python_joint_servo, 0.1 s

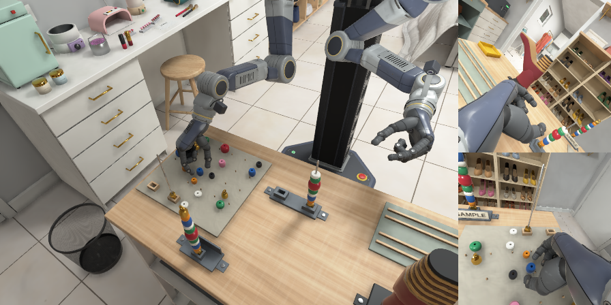R joints -22 25 32 81 -7 -61 25, 608 -195 34, 18 33 -93, 87 -49 0, 20, tips 15 22 124, 15 71 125, 6 44 75, -10 40 66, -22 39 60. L joints 87 -39 -34 120 62 -58 -5, 446 235 172, 78 -60 -18, -61 -79 0, 21, tips 15 -21 125, 15 -72 125, 6 -44 74, -10 -40 66, -22 -39 60. Torso joints 556. Base. Camera 992 237 652, -55 -45 -71, -55 83 -9
right.servo_j([-0.379, 0.437, 0.561, 1.421, -0.130, -1.060, 0.441])
right.gripper.move(0.020)
right.move_thumb(0.015, 0.022, 0.124)
right.move_index(0.015, 0.071, 0.125)
right.move_middle(0.006, 0.044, 0.075)
right.move_ring(-0.010, 0.040, 0.066)
right.move_little(-0.022, 0.039, 0.060)
left.servo_j([1.519, -0.674, -0.592, 2.098, 1.082, -1.013, -0.081])
left.gripper.move(0.021)
left.move_thumb(0.015, -0.021, 0.125)
left.move_index(0.015, -0.072, 0.125)
left.move_middle(0.006, -0.044, 0.074)
left.move_ring(-0.010, -0.040, 0.066)
left.move_little(-0.022, -0.039, 0.060)
torso.move(0.556)
base.move(0.000, 0.000, 0.000)

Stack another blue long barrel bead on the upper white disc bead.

right.servo_j([-0.381, 0.425, 0.561, 1.404, -0.127, -1.032, 0.447])
right.move_middle(0.007, 0.044, 0.074)
right.move_ring(-0.010, 0.041, 0.066)
right.move_little(-0.021, 0.039, 0.060)
left.servo_j([1.520, -0.674, -0.592, 2.099, 1.081, -1.014, -0.079])
left.move_little(-0.021, -0.039, 0.060)
